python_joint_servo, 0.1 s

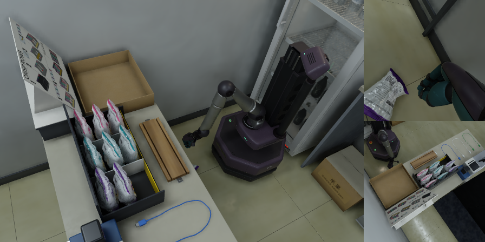R joints 15 48 9 116 78 -27 -39, 481 -101 237, -8 11 -99, 59 -79 -14, 0, tips 14 40 124, 21 50 126, 4 49 125, -12 51 122, -28 53 110. Torso joints 140. Base. Camera 1108 843 1896, -32 -55 -77, -91 42 8
arm.servo_j([0.259, 0.832, 0.159, 2.018, 1.368, -0.464, -0.683])
arm.gripper.move(0.000)
arm.move_thumb(0.014, 0.040, 0.124)
arm.move_index(0.021, 0.050, 0.126)
arm.move_middle(0.004, 0.049, 0.125)
arm.move_ring(-0.012, 0.051, 0.122)
arm.move_little(-0.028, 0.053, 0.110)
torso.move(0.140)
base.move(0.000, 0.000, 0.000)

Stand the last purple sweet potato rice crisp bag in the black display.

arm.move_thumb(0.015, 0.044, 0.123)
arm.move_index(0.021, 0.048, 0.125)
arm.move_middle(0.004, 0.049, 0.124)
base.move(-0.007, 0.000, 0.000)
